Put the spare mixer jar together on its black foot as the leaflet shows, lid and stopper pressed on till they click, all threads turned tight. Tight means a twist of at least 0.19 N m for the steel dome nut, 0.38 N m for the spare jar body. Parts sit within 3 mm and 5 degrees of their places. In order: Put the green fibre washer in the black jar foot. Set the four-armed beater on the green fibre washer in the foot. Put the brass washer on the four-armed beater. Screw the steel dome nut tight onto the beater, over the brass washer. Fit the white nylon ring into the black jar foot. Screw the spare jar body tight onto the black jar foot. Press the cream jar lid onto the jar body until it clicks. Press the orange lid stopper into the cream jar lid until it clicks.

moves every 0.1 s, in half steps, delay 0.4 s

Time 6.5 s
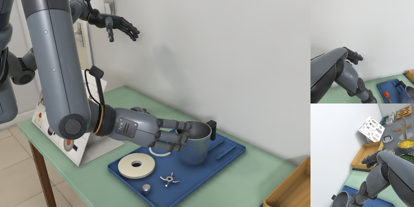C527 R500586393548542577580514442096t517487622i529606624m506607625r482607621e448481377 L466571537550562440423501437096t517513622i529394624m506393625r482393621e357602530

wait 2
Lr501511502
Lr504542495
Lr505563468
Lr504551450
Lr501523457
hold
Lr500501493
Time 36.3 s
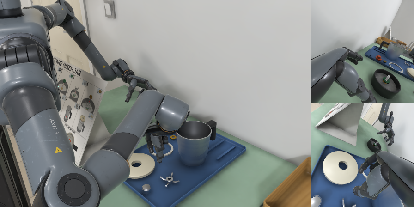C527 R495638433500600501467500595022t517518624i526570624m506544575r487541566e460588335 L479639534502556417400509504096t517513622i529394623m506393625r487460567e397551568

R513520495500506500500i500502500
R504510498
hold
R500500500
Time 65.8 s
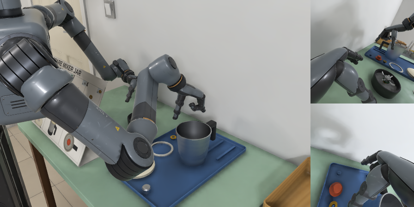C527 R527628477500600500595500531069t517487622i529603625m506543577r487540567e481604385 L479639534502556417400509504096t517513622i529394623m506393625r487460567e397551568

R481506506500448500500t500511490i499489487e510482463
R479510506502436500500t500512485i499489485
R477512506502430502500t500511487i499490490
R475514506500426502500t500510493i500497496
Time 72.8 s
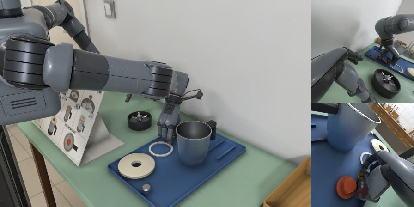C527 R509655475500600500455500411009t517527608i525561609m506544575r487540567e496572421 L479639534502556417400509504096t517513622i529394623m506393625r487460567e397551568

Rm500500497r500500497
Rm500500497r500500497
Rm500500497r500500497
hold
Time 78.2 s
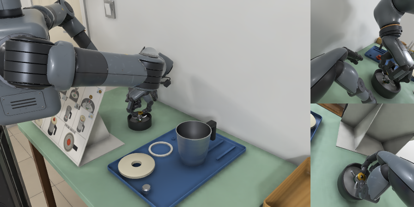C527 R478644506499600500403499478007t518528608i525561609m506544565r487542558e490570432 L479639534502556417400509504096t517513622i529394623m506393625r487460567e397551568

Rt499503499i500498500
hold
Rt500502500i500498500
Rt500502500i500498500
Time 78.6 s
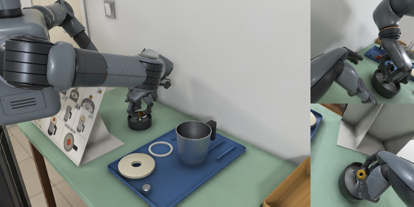C527 R478645506499600500403499478004t518530607i525557607m506544565r487542558e490571433 L479639534502556417400509504096t517513622i529394623m506393625r487460567e397551568

Rt500502500i500497500
Rt500502500
Rt500502500i500497500
Rt500502500
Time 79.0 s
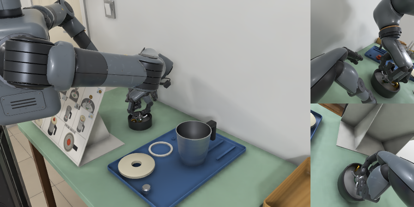C527 R478644506499600500403499478001t518533606i525556607m506544565r487542558e490571432 L479639534502556417400509504096t517513622i529394623m506393625r487460567e397551568

Rt500499500i500501500m500500501r500499502
Rt500495501i501508501m500500506r500499505
Rt499491503i501512501m500501507r500498508
Rt500492502i501511501m500500506
Rt500495500m500500504
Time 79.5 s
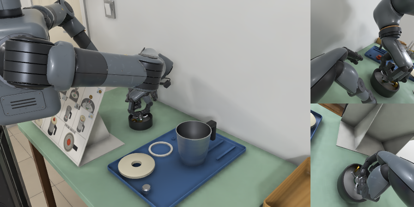C527 R478644506499600500403499478000t518535607i525554608m506544565r487542558e490571432 L479639534502556417400509504096t517513622i529394623m506393625r487460567e397551568

hold
Rr500500501
R498498500m500500501
R498490500
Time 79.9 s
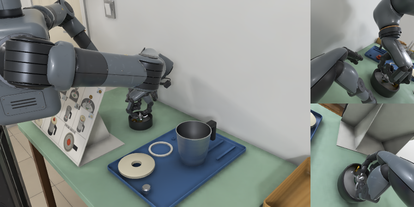C527 R478644506499600500403499478012t517526609i526566609m506544573r487540566e490571432 L479639534502556417400509504096t517513622i529394623m506393625r487460567e397551568

R500478500
R502468498
R500462498
R498462500
R500466500
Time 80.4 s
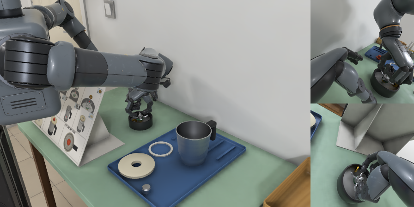C527 R478644506499600500403499478013t517525608i526567609m506544575r487540567e490571432 L479639534502556417400509504096t517513622i529394623m506393625r487460567e397551568

R500478500
hold
hold
hold
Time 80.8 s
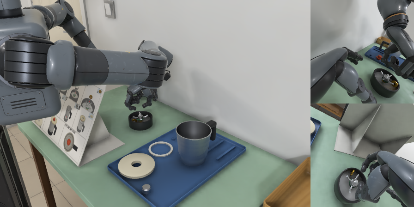C527 R478637506499600500403500478013t517525608i526567609m506544575r487540567e492568430 L479639534502556417400509504096t517513622i529394623m506393625r487460567e397551568

Ri500501501
R500500500t500495507i501508509
Rt499482514i501522515
Rt499471514i502528513
Rt500469507i502528504
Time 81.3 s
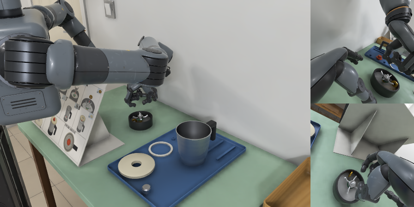C527 R478633506499600500403499478013t517525608i526567609m506544575r487540567e493566430 L479639534502556417400509504096t517513622i529394623m506393625r487460567e397551568

hold
Rt501490498
hold
hold
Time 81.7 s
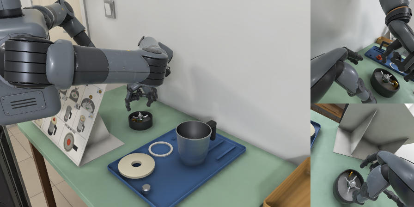C527 R478633506499600500403499478050t516502623i528594625m506544575r487540567e493566430 L479639534502556417400509504096t517513622i529394623m506393625r487460567e397551568

hold
hold
hold
hold
hold
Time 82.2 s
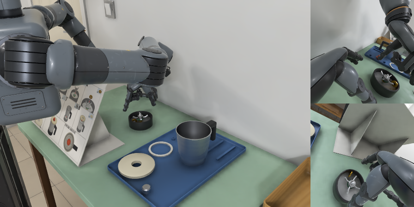C527 R478633506499600500403499478071t517487622i529606624m506544575r487540567e493566430 L479639534502556417400509504096t517513622i529394623m506393625r487460567e397551568

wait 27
R500500500500502500500t500503501i500499500
R498502498498512500500t500513502i500494501
R498502496496524498500t500518502i499489501
R499504494492536497500t500515501i499486501e515498473
R497506490492548499500t500511500i499487500
R495508487490560501500t500511500i499488500e525500450
R495510486490568503500t500514500i499488500e525500442
R495508487489572505500t500513500i499488500e522502436
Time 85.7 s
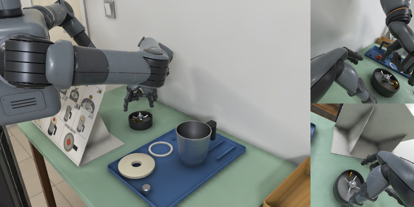C527 R478633506500600499401500487056t517499624i528599625m506544575r487540567e494567428 L479639534502556417400509504096t517513622i529394623m506393625r487460567e397551568

R495506487489574507500i499488500e520498438
R497506490491572507500t500506500i499488500e518492439
R499504492493568507500t500507500i499488500e515490445
R499504492493558507500t499510500e510490453
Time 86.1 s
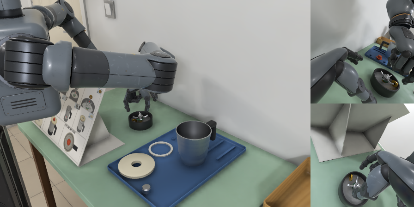C527 R477635503498600491405501530032t517514624i527582625m506544575r487540567e499567418 L479639534502556417400509504096t517513622i529394623m506393625r487460567e397551568

R499504494495548508500t500504500i500494500e507490465
R498502498497536506500t500504500i500496500
R500502498500526504500t501503499i500496499
R500502498500514502500t500508498i499493498m500500497r500500497
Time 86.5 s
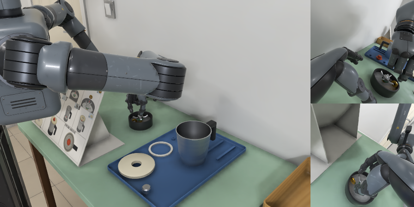C527 R476636501487598488434501575015t517524624i525567625m506544575r487540567e503565405 L479639534502556417400509504096t517513622i529394623m506393625r487460567e397551568

Rt500502500i500501500m500499500r500501500
Ri500502501m500500501r500500501
hold
R500500502
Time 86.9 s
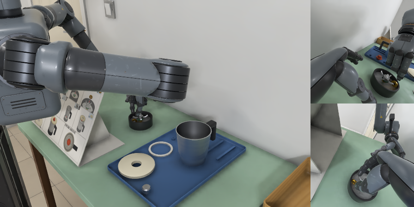C527 R475637500479597490459500591005t517531624i525560625m506544575r487540567e504563399 L479639534502556417400509504096t517513622i529394623m506393625r487460567e397551568

R500502504
R501506506
R502508504
R500510502
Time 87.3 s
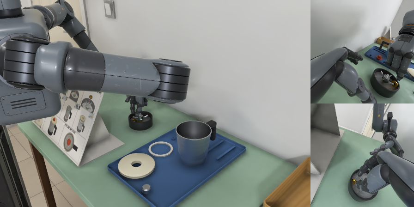C527 R475637500478597490460500592002t517533624i525560625m506544575r487540567e504563399 L479639534502556417400509504096t517513622i529394623m506393625r487460567e397551568

R500510500
R500510498
R500510498
R498510500
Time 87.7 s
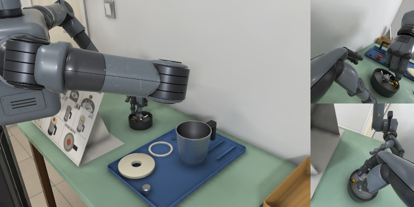C527 R475638501478597490460500592003t517533624i525560625m506544575r487540567e504564400 L479639534502556417400509504096t517513622i529394623m506393625r487460567e397551568

R498510500
R500508500
R502508500
R500510498
